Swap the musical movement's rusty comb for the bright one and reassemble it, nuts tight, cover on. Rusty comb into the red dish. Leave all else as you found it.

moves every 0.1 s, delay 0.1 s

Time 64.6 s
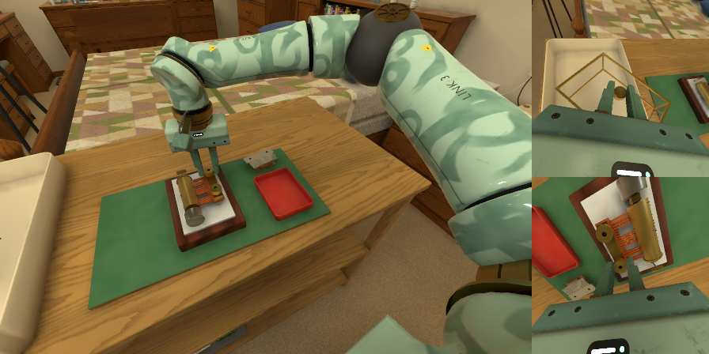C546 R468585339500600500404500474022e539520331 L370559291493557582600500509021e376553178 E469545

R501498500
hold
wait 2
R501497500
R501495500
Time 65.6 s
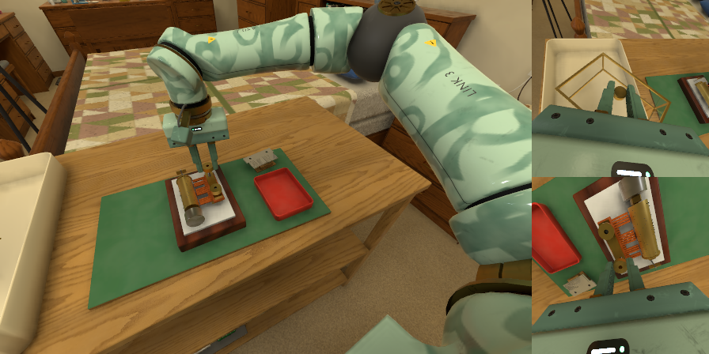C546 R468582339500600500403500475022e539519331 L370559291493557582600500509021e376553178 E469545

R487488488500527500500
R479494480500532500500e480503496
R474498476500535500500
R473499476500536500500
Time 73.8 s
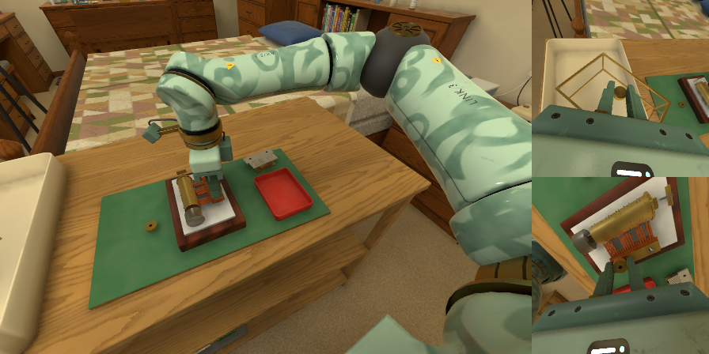C546 R474587327500600500470500595024e546525333 L370559291493557582600500509021e376554178 E469545

R501500499500442500500
R501500499500442500500
R501500499500443500500
R501500499500442500500
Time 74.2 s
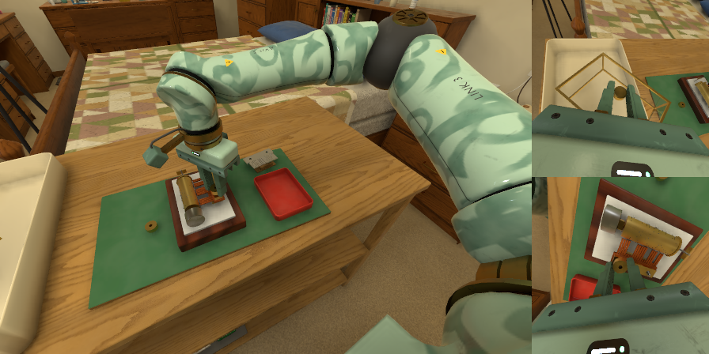C546 R474587327500600500409500542024e545522333 L370559291493557582600500509021e376553178 E469545

R501500499500442500500
R501500499500452500500
R501500499500467500500
R501500499500482500500
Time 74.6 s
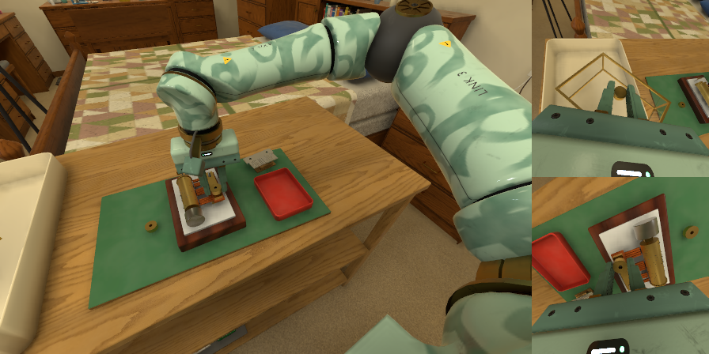C546 R474587327500600500406500465024e545519332 L370559291493557582600500509021e376553178 E469545

hold
hold
R501500499500500500500
hold
hold
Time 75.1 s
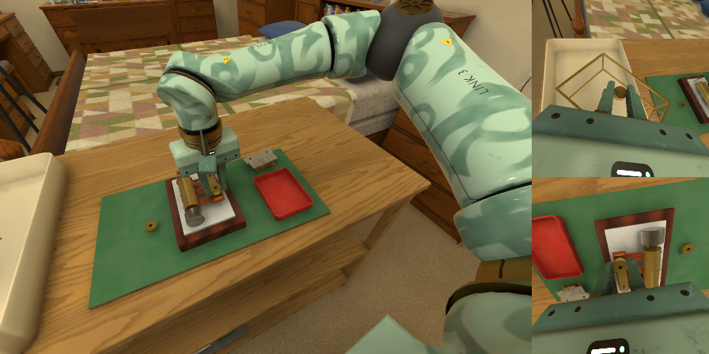C546 R474587327500600500413500450024e545519332 L370559291493557582600500509021e376553178 E469545

R501500499500524500511
R501500499500547500500
R501500499500558500500
R500499500500558500500
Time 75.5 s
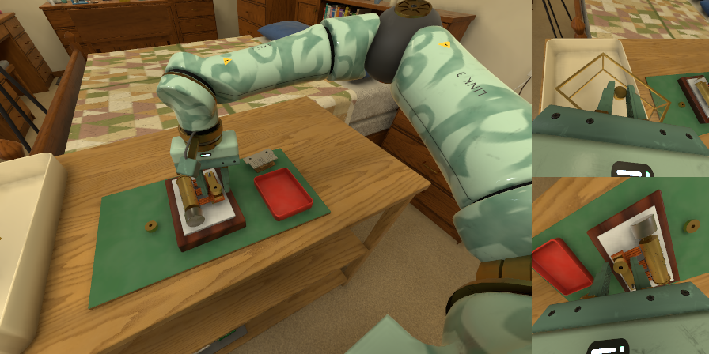C546 R474587327500600500400500490035e545520332 L370559291493557582600500509021e376553178 E469545

R501499500500558500500e502511503
R500499500500558500500
R501500500500558500500
R500499500501557500500
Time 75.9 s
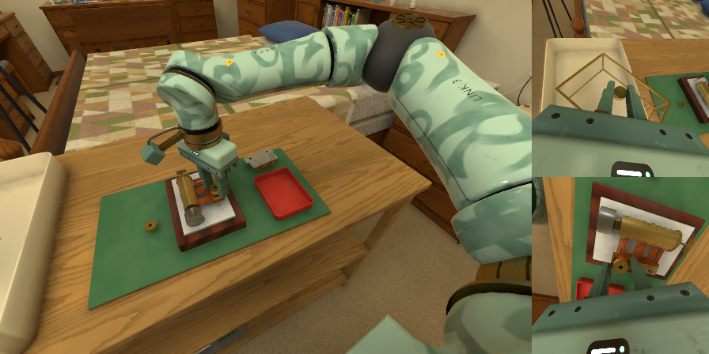C546 R474586327500600500426500568035e546523333 L370559291493557582600500509021e376553178 E469545

R501499499500557500500
R501499499500557500500
R500499499500557500500
R500500499500558500500
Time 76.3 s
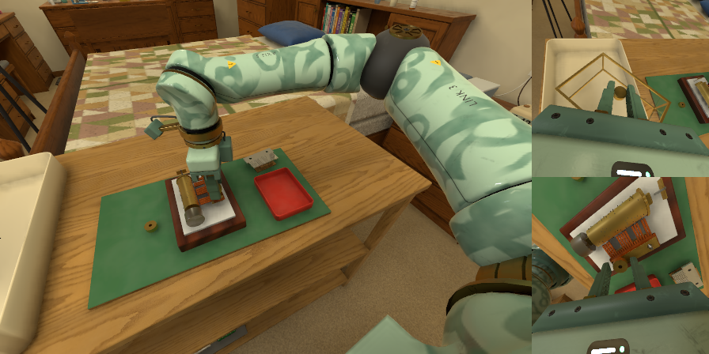C546 R474586327500600500501500600035e546526333 L370559291493557582600500509021e376553178 E469545

R500500500501557500500
R501500500501557500500
R501499499500557500500
R500499499500558500500
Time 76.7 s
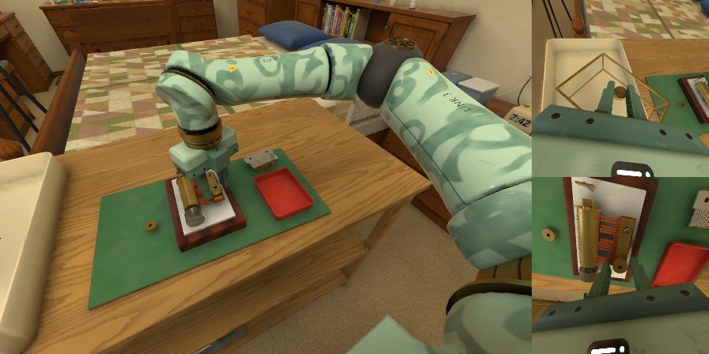C546 R474586327500600500574500567035e546530334 L370559291493557582600500509021e376553178 E469545

R500499500500558500500
R500500500500557500500
R501500500500557500500
R501499499500557500500
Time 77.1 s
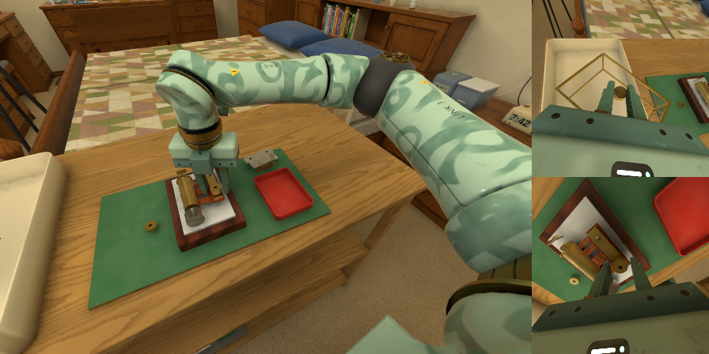C546 R474586327500600500599500489035e546534334 L370559291493557582600500509021e376553178 E469545

R501499499500557500500
R500499499500555500500
R500500499500541500500
R500500499500521500478
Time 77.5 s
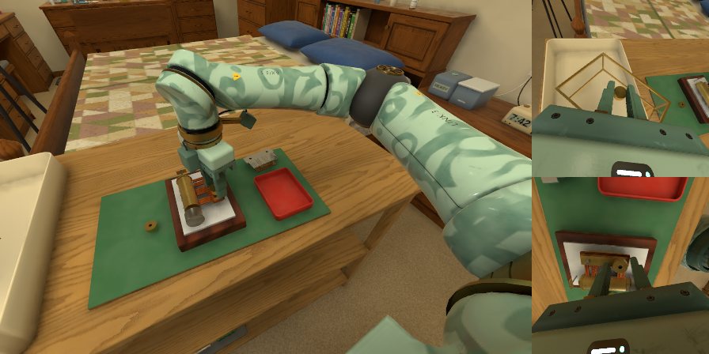C546 R474586327500600500561500421035e545539334 L370559291493557582600500509021e376553178 E469545

R501500500500488500500
R501499500500459500500
R501499500500445500500
R501499499500442500500
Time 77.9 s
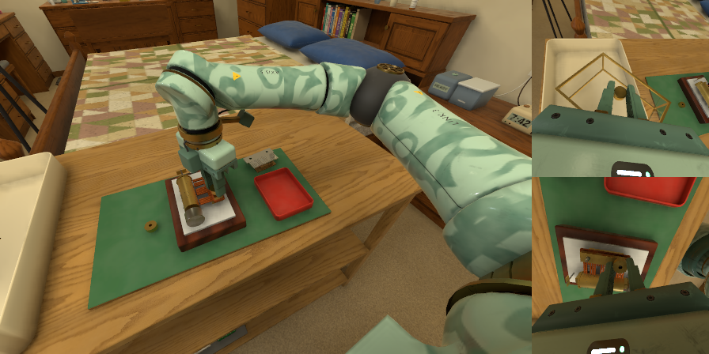C546 R474586327500600500580500440022e545539334 L370559291493557582600500509021e376553178 E469545

R501499499500442500500
R501499499500442500500
R501499499501443500500
R501499500501443500500
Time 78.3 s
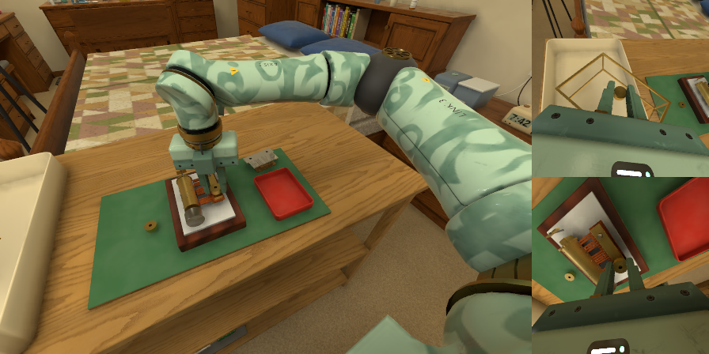C546 R474586327500600500598500520022e546533334 L370559291493557582600500509021e376553178 E469545

R501499500500442500500
R501499499500442500500
R501499499500443500500
R501499499500443500500
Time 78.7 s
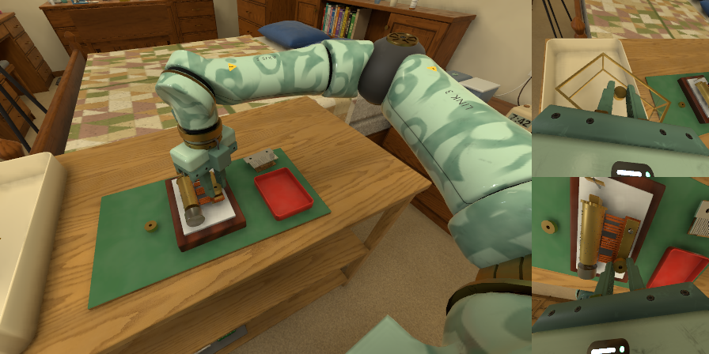C546 R474586327500600500551500586022e546529334 L370559291493557582600500509021e376553178 E469545

R501499499500443500500
R501499499500442500500
R501499499500442500500
R501499499500442500500
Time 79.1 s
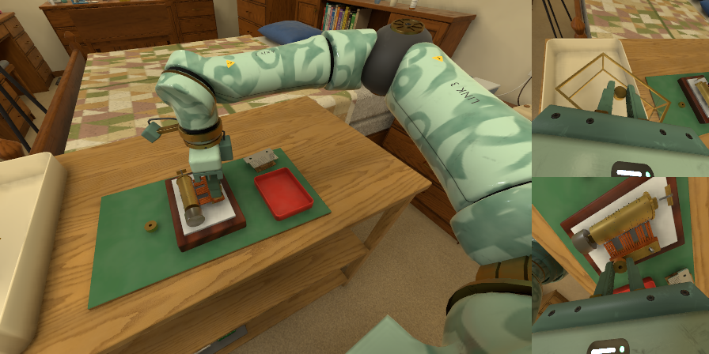C546 R474586327500600500470500595022e546525333 L370559291493557582600500509021e376553178 E469545

R501499499500443500500
R501499499500443500500
R501499499500443500500
R501499499500442500500
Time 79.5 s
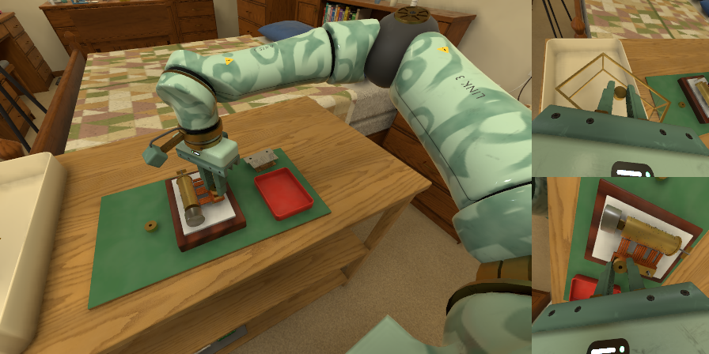C546 R474586327500600500409500542022e545521332 L370559291493557582600500509021e376553178 E469545

R501499499500442500500
R501499499500445499500
R501499499500459499500
R501499499500475500500
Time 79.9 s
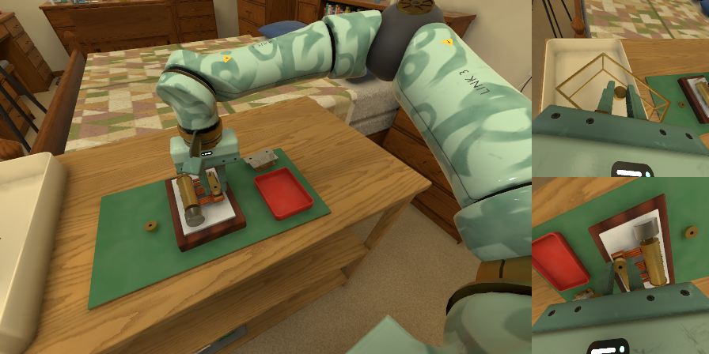C546 R474586327500600500407500464022e545519332 L370559291493557582600500509021e376553178 E469545

R501499499500488500500
hold
hold
R501499499500524500513
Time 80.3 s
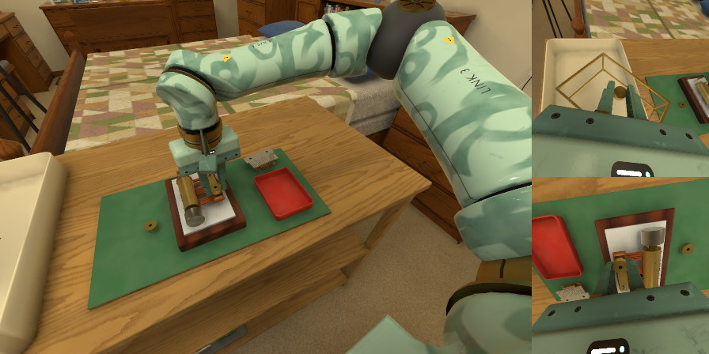C546 R474586327500600500414500450022e545518331 L370559291493557582600500509021e376553178 E469545

R501499499500547500500
R501499500500557500500
R500499500500557500500
R501500500500558500500
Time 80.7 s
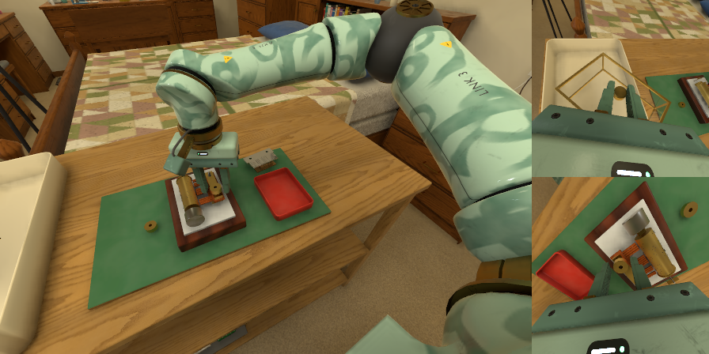C546 R474586327500600500401500511035e545520332 L370559291493557582600500509021e376553178 E469545

R500499499500558500500
R500499499500557500500e501510502
R500499500500557500500
R501500500500557500500
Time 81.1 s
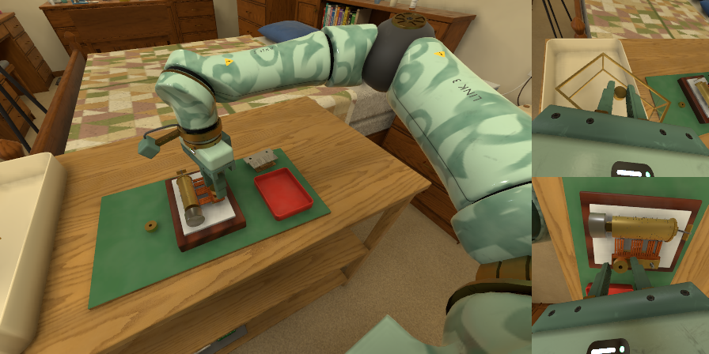C546 R474586327500600500441500581035e545523333 L370559291493557582600500509021e376554178 E469545

R501500500501558500500
R500499499501558500500
R501499499500558500500
R501499499500557500500
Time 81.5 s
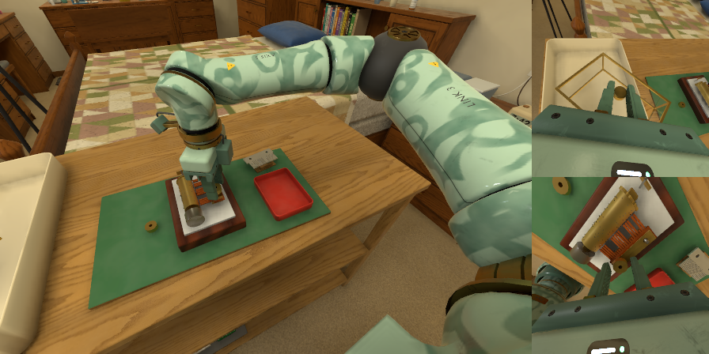C546 R474586327500600500522500598035e545527334 L370559291493557582600500509021e376554178 E469545

R501500500500557500500
R500500500500557500500
R500500499500558500500
R500499499500557500500
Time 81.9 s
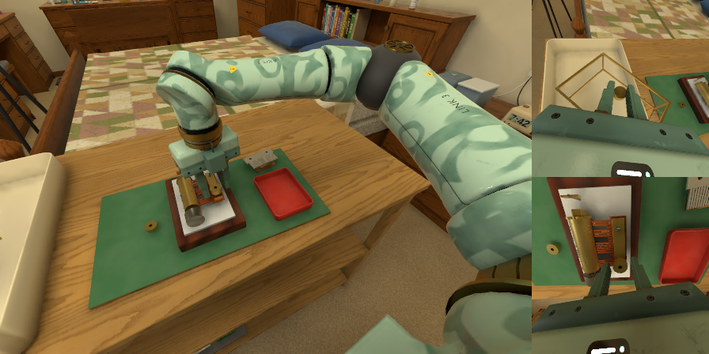C546 R474586327500600500587500550035e546531334 L370559291493557582600500509021e376553178 E469545

R500499499501558500500
R501499500500557500500
R501500499500558500500
R501500500500557500500
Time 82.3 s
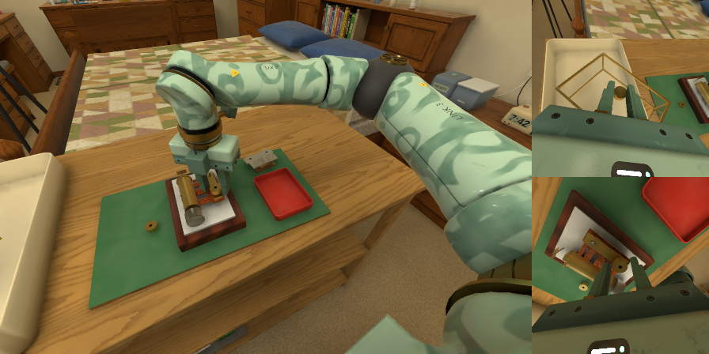C546 R474586327500600500595500469035e546535334 L370559291493557582600500509021e376554178 E469545

R500499499500555500500
R500499499500540500500
R500499500500521500478
R501500500500488500500
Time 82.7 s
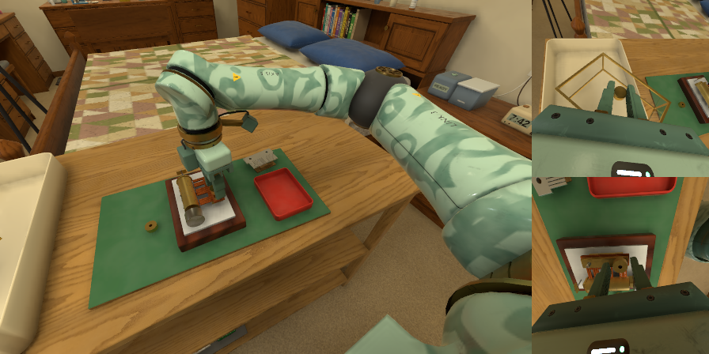C546 R474586327500600500555500416030e545540334 L370559291493557582600500509021e376553178 E469545

R501499499500459500500
R501499499500445500500
R501499499500442500500
R501499499500442500500e500491500
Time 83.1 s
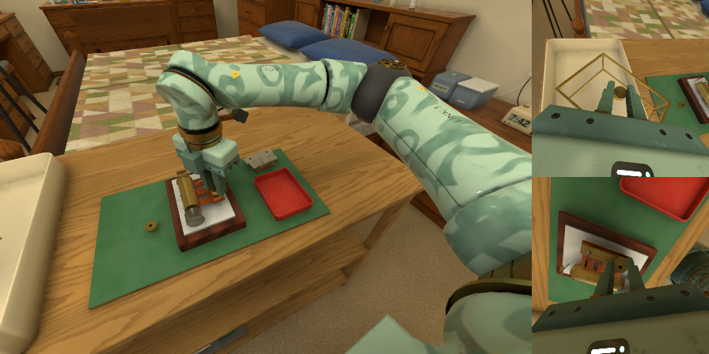C546 R474586327500600500591500459022e546537334 L370559291493557582600500509021e376553178 E469545

R501499499500443500500
R501499499500443500500
R501499499500442500500
R501499499500442500500
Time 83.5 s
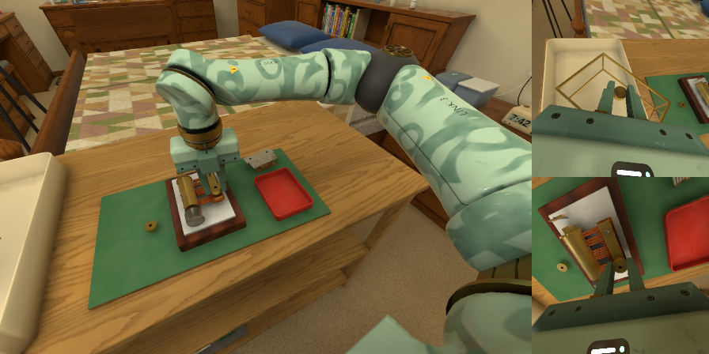C546 R474586327500600500592500540022e546532334 L370559291493557582600500509021e376553178 E469545

R501499499500443500500
R501499500500443500500
R501499500500443500500
R501499500500442500500
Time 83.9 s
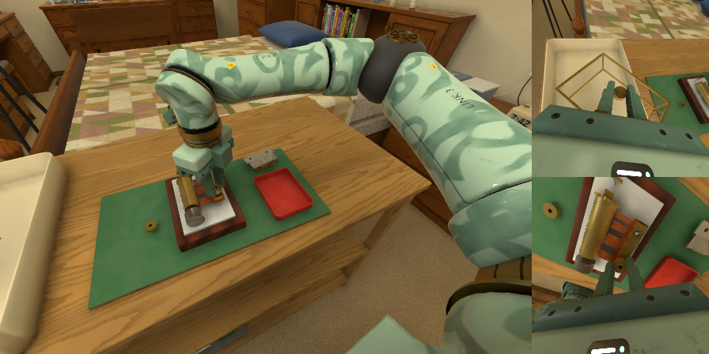C546 R474586327500600500532500595022e546528334 L370559291493557582600500509021e376553178 E469545

R501499499500442500500
R501499499500442500500
R501499499500443500500
R501499500500443500500
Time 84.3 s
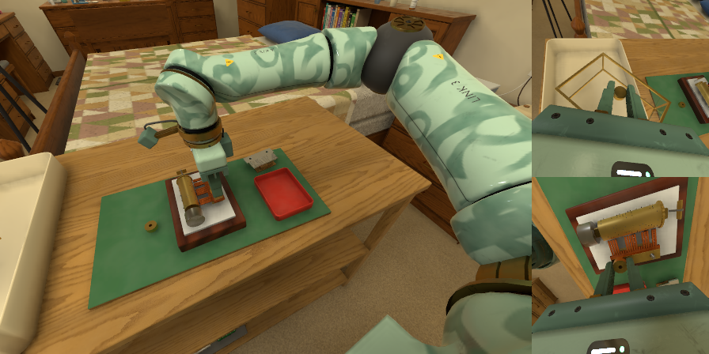C546 R474586327500600500451500587022e545524333 L370559291493557582600500509021e376553178 E469545

R501499500500442500500
R501499500500442500500
R501499500500443500500
R501499500500443500500
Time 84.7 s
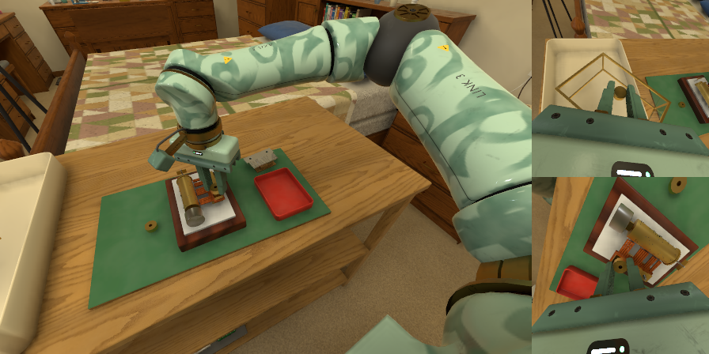C546 R474586327500600500402500522022e545521332 L370559291493557582600500509021e376553178 E469545

R501499500500445500500
R501499500500459500500
R501499500500475500500
R501499500500488500500
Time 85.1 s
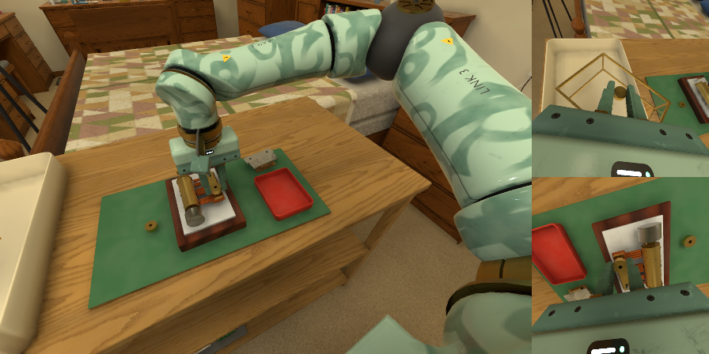C546 R474586327500600500410500456022e545519332 L370559291493557582600500509021e376553178 E469545

hold
hold
R501499500500523500513
R501499500500547500500
